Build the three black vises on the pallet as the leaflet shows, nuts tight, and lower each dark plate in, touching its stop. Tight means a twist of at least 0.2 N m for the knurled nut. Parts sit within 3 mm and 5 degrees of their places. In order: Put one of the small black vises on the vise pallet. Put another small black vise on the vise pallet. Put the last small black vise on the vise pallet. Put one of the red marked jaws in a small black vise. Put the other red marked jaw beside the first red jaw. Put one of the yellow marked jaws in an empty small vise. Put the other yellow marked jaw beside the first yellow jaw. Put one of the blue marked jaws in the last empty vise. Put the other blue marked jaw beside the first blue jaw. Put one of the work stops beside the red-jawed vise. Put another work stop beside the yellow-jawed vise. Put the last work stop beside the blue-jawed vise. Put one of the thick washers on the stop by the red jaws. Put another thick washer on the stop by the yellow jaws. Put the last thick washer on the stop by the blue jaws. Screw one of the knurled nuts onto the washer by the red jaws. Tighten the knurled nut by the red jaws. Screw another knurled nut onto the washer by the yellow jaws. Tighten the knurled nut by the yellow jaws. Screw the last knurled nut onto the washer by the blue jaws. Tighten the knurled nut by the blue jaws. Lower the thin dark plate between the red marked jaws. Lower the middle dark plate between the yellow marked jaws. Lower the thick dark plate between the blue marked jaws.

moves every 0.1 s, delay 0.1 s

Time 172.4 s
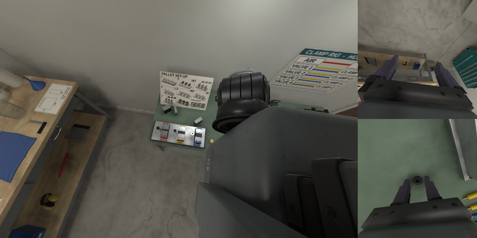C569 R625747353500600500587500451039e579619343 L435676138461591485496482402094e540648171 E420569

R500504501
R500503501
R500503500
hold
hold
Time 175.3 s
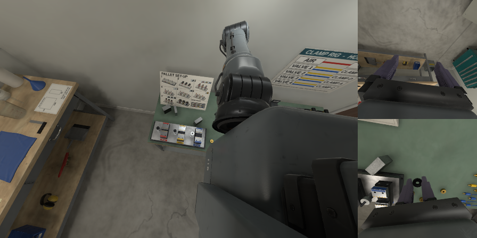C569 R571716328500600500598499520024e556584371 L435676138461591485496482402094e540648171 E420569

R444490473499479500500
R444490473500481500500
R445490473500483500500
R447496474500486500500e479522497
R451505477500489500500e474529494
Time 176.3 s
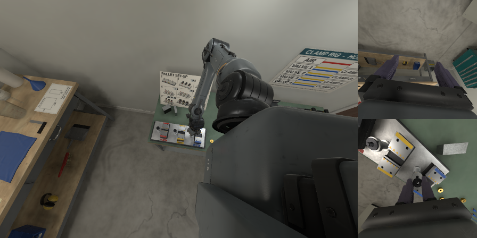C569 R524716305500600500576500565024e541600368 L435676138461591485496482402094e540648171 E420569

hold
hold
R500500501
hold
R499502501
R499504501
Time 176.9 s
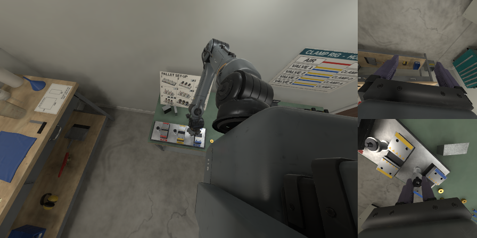C569 R524716305500600500576500565024e541600368 L435676138461591485496482402094e540648171 E420569

R500505500
R500505500
R500505500
R500506500
R501506500
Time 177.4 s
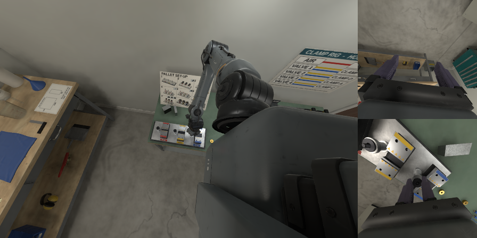C569 R524719306500600500576500565024e540602367 L435676138461591485496482402094e540648171 E420569

R501505500
R500505500
R500505500
R500503500
R500501500
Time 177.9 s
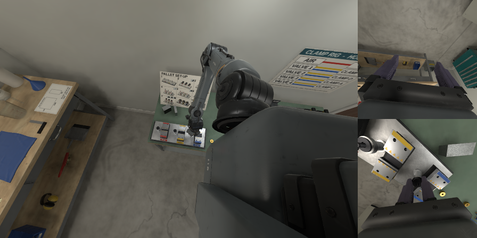C569 R524722306500600500576500565024e540603366 L435676138461591485496482402094e540648171 E420569

hold
hold
R500500500500500500514
R500500500500500500509
hold
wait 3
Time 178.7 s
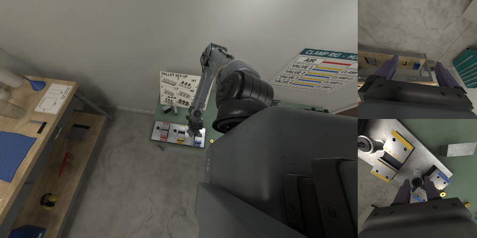C569 R524723306500600500576500565033e540603366 L435676138461591485496482402094e540648171 E420569

R500498500
R500489500
R503480499500498500500
R517476496500491500500
R533479492500483500506
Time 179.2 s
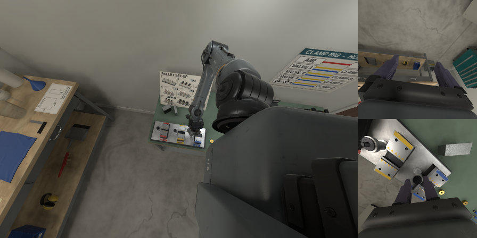C569 R525716305500600500574500568033e542599368 L435676138461591485496482402094e540648171 E420569

R544494489500473500500e510496501
R547509488500466500500
R546517487500462500500
R546521488500461500500
R543527489500463501500
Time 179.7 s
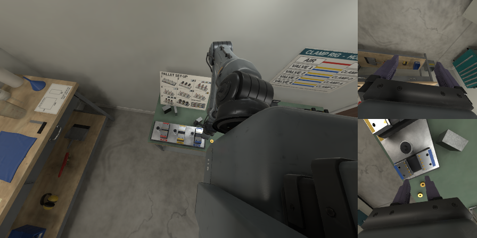C569 R550718299501600500524500597039e547605365 L435676138461591485496482402094e540648171 E420569

R538534490500467501500
R528540493500478500500
R518542495500490500500
R508535498
R503524499e495514489
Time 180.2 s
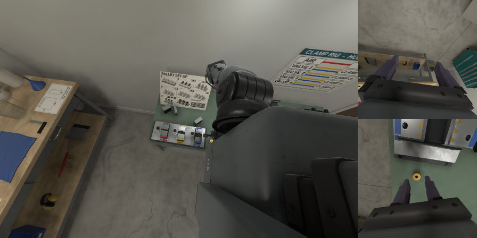C569 R566738295500600500482500598039e546622354 L435676138461591485496482402094e540648171 E420569

R500512501
R499504501
hold
hold
hold
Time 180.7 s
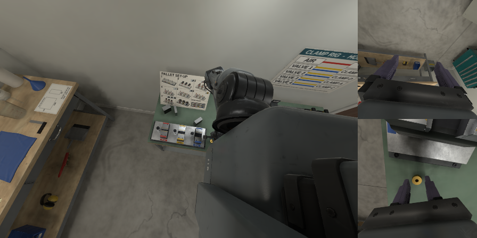C569 R566743295500600500482500598039e545624352 L435676138461591485496482402094e540648171 E420569

R500502500
R500504500
R500504499
R500504500
R500505500
R499505500
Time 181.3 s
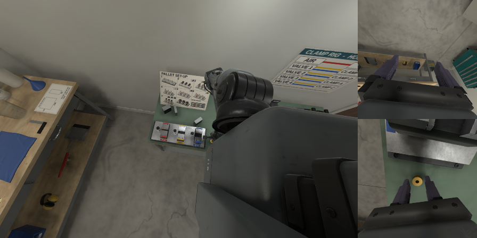C569 R566745295500600500482500598039e545625351 L435676138461591485496482402094e540648171 E420569

R499504500
R500504500
R501505500
R500505500
hold
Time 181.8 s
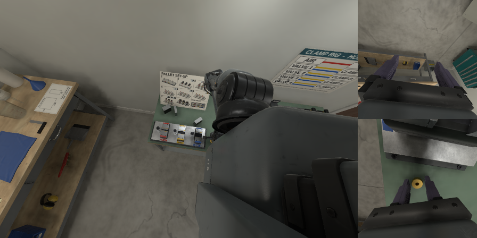C569 R566748295500600500482500598039e545626350 L435676138461591485496482402094e540648171 E420569

hold
hold
R500500500500500500461
hold
hold
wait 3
